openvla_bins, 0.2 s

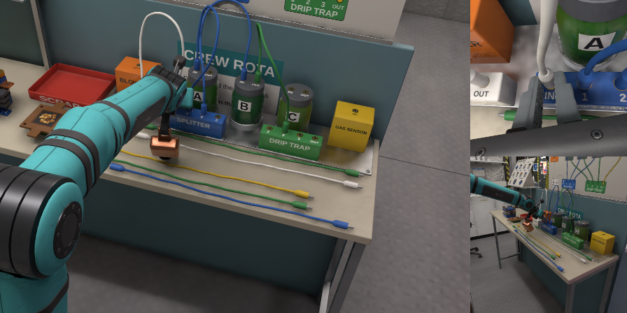R -159 -143 1302, -2 2 100, 100 8 2, 14. Camera 860, 7 -74 -67

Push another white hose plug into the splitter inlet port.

128 129 129 128 128 128 1
